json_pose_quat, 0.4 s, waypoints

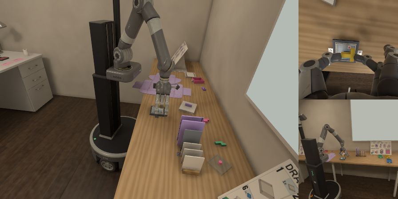R 438 -218 69, 0 0 -100, 22 -98 0, 33, tips 0 -31 158, 30 109 169, 0 25 160, -30 108 169. Base. Camera 596 -1126 655, -22 83 -52, 95 30 6
{"arm": {"position": [0.438, -0.218, 0.069], "rotation": [0.001, -0.994, -0.109, 0.000], "gripper": 0.033, "thumb": [0.000, -0.031, 0.158], "index": [0.030, 0.109, 0.169], "middle": [0.000, 0.025, 0.160], "ring": [-0.030, 0.108, 0.169]}, "base": [0.000, 0.000, 0.000]}

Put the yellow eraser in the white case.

{"arm": {"position": [0.432, -0.226, 0.043], "rotation": [0.002, -0.996, -0.093, 0.001], "gripper": 0.018, "thumb": [0.000, -0.028, 0.157], "index": [0.030, 0.108, 0.169], "middle": [0.000, 0.022, 0.159], "ring": [-0.030, 0.109, 0.169]}}
